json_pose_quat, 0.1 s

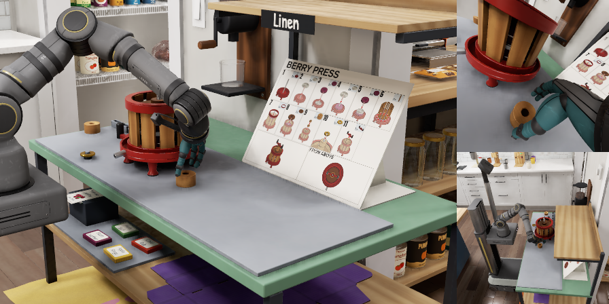R 459 -135 54, -16 26 -95, 86 51 0, 68, tips 13 -1 104, 17 79 105, 3 78 105. Base. Camera -350 -1388 558, 57 77 -30, 80 -60 0
{"arm": {"position": [0.459, -0.135, 0.054], "rotation": [0.135, -0.491, -0.857, -0.076], "gripper": 0.068, "thumb": [0.013, -0.001, 0.104], "index": [0.017, 0.079, 0.105], "middle": [0.003, 0.078, 0.105]}, "base": [0.000, 0.000, 0.000]}

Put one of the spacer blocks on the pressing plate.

{"arm": {"position": [0.459, -0.134, 0.036], "gripper": 0.063, "thumb": [0.013, 0.004, 0.105], "index": [0.017, 0.076, 0.106], "middle": [0.003, 0.077, 0.105]}}
